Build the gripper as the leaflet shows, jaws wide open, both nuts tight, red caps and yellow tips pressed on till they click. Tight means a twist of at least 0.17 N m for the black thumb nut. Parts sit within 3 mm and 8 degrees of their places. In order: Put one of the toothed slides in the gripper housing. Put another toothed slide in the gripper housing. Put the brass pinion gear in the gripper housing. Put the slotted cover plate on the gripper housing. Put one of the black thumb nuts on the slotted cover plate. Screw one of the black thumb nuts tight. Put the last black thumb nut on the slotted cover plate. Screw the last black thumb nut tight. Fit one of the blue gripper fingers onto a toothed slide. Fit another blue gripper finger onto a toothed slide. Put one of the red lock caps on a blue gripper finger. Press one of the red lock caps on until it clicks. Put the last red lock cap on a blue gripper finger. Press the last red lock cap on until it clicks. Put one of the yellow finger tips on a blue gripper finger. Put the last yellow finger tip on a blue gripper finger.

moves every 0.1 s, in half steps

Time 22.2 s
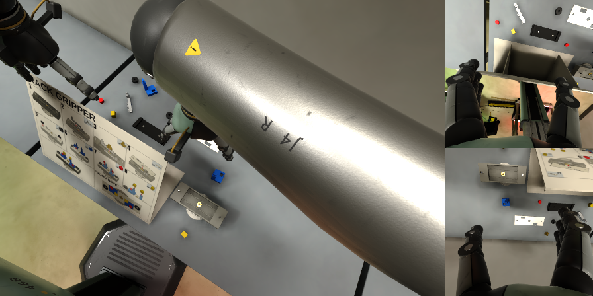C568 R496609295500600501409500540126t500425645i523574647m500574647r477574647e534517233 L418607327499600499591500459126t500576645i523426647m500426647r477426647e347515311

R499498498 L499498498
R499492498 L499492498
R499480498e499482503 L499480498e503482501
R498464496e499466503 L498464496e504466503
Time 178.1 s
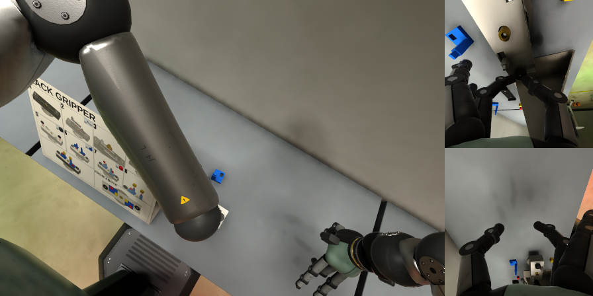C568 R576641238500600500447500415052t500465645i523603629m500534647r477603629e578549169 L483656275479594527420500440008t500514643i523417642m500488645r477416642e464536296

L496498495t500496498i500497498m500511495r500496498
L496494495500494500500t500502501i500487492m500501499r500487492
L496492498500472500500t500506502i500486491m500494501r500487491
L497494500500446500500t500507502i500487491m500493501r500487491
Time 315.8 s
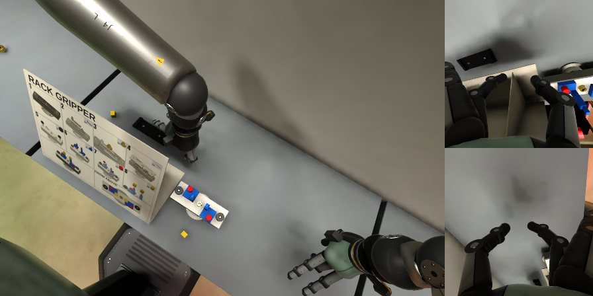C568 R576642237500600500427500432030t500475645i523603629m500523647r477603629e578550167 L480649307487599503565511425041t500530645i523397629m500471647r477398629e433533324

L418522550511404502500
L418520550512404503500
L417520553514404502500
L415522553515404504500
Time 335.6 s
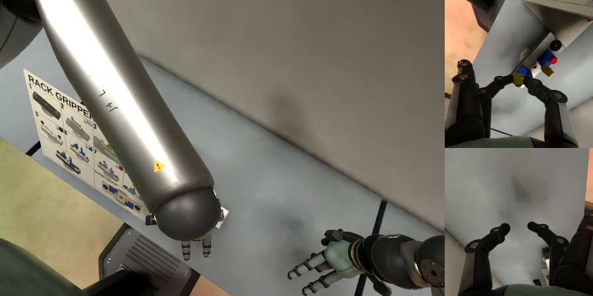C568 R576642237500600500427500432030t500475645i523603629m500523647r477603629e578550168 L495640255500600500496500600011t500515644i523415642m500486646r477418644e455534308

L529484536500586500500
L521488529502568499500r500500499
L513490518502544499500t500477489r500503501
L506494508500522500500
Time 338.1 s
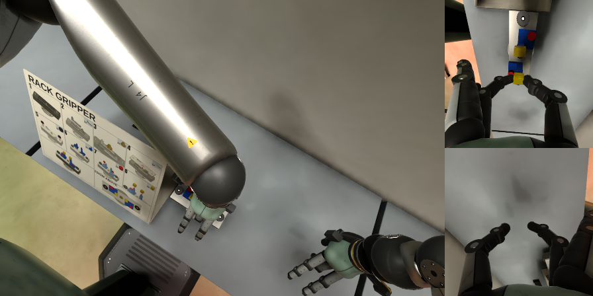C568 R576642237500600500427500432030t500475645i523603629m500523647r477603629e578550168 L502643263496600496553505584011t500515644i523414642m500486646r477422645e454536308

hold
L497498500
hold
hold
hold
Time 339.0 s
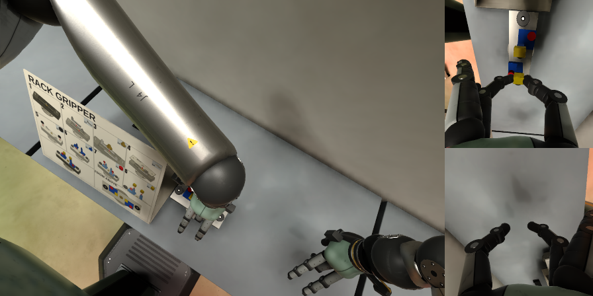C568 R576642237500600500427500432030t500475645i523603629m500523647r477603629e578550168 L502644263496600496553505584011t500515644i523414642m500486646r477422645e454536308

L496512498
L496514498
L496516498
L496516498
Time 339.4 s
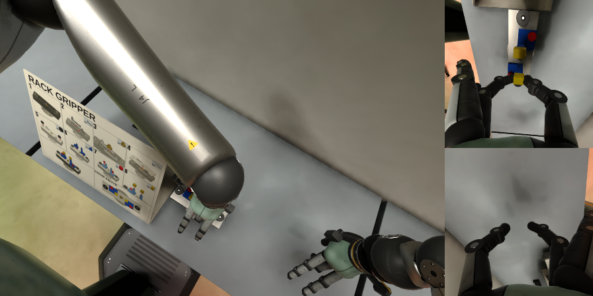C568 R576642237500600500427500432030t500475645i523603629m500523647r477603629e578550168 L502645263496600496553505584011t500515644i523414642m500486646r477422645e455537308

L497514500
L496512498
hold
hold
L496504498
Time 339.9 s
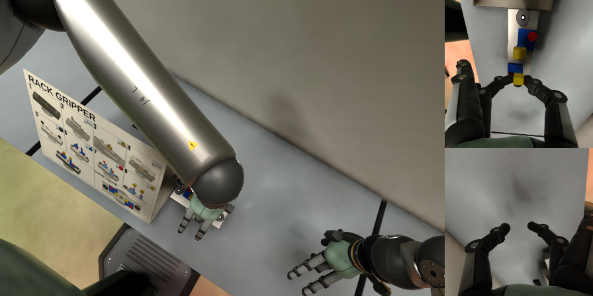C568 R576642237500600500427500432030t500475645i523603629m500523647r477603629e578550168 L502646263497600496553505584011t500515644i523414642m500486645r477422645e455538308

L496500498
L496496498
L498494497
hold
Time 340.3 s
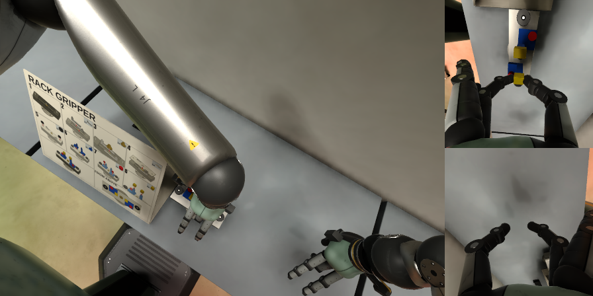C568 R576642237500600500427500432030t500475645i523603629m500523647r477603629e578550168 L502645263496600496553506584011t500515644i523414642m500486646r477422645e455537308

L498496497
hold
hold
hold
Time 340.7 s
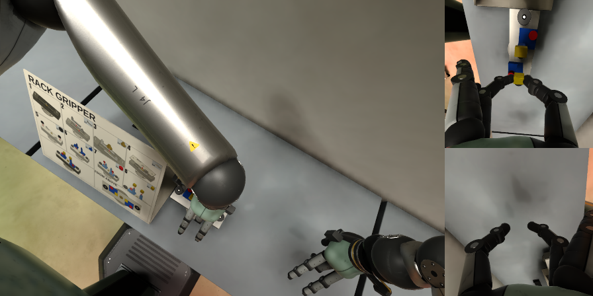C568 R576642237500600500427500432030t500475645i523603629m500523647r477603629e578550168 L502645263496600496553505584011t500515644i523414642m500486646r477422645e455537308

hold
L497496500t500488495i500499499m500520491
L497494500t500499500i500499500m500501500
Lt500501500m500499500
Li500499499
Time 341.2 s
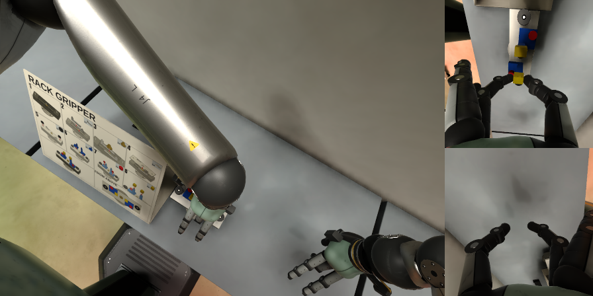C568 R576642237500600500427500432030t500475645i523603629m500523647r477603629e578550168 L503644263496600496553505584015t500517645i523414642m500483647r477422645e455537308

Lt500501499m500501499
Li500498499m500500499r500498499
Lt500503499m500498499
L497496500t500502500i500499500m500499499
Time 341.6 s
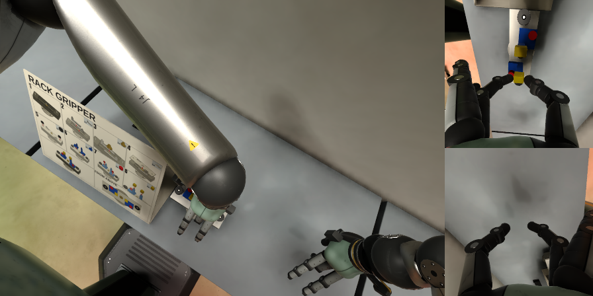C568 R576642237500600500427500432030t500475645i523603629m500523647r477603629e578550168 L503644263496600496553505584018t500519644i523412641m500483646r477421644e455537308

L497480500t500505500i500498499m500496500r500495498
L496464498t500508501i500492494m500492501r500487493
L498452494t500511501i500493495m500489501r500484490
L502446489502500499500t500512501i500490492m500488501r500486490
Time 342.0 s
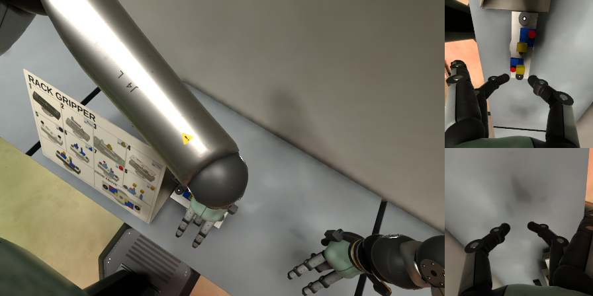C568 R576642237500600500427500432030t500475645i523603629m500523647r477603629e578550168 L503636262497600496554505584035t500527645i523407637m500474646r477407637e453533308

L509440478i500491493r500489492
L514438468502500496500t500506500i500493494
L517436463504500495500i500494494r500496497
L516440461505500496500i500496496e512460462
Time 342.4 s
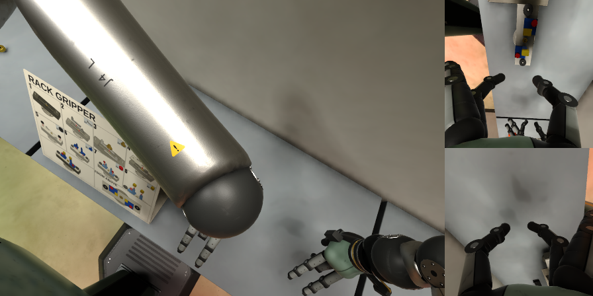C568 R576642237500600500427500432030t500475645i523603629m500523647r477603629e578550168 L507623256499600499554502584048t500534645i523402633m500468647r477398630e454525304

L514450468503500498500m500499500
L508466477
L502482489
hold
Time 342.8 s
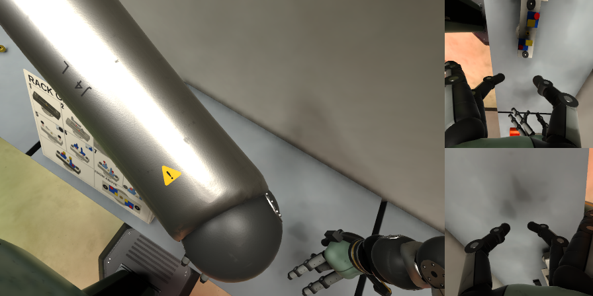C568 R576642237500600500427500432030t500475645i523603629m500523647r477603629e578550168 L509617251500600500554500584049t500534645i523402633m500467647r477398630e455520299

hold
L497500500502500499500
hold
L496498498
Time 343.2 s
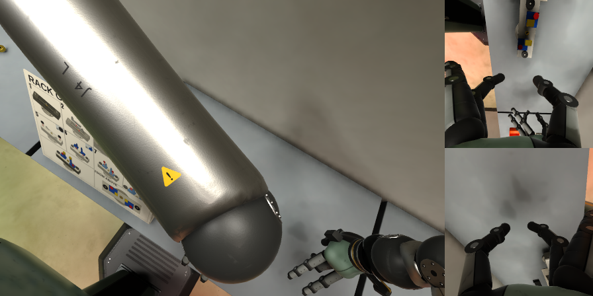C568 R576642237500600500427500432030t500475645i523603629m500523647r477603629e578550168 L509617252500600500554500584049t500534645i523402633m500467647r477398630e456520298

hold
hold
hold
hold
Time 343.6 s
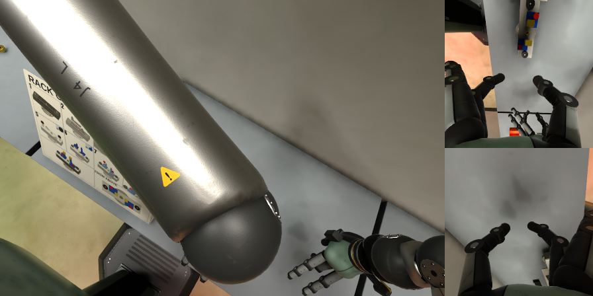C568 R576642237500600500427500432030t500475645i523603629m500523647r477603629e578550168 L509617252500600500554500584049t500534645i523402633m500467647r477398630e456520298

hold
hold
hold
hold
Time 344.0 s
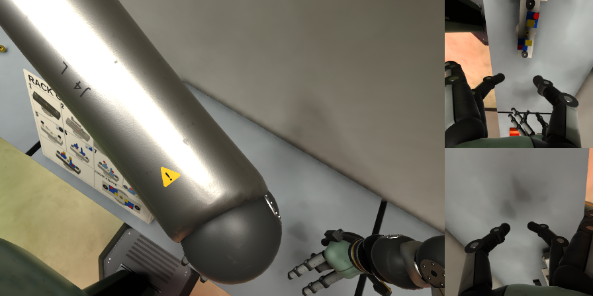C568 R576642237500600500427500432030t500475645i523603629m500523647r477603629e578550168 L509617252500600500554500584049t500534645i523402633m500467647r477398630e456520298

done
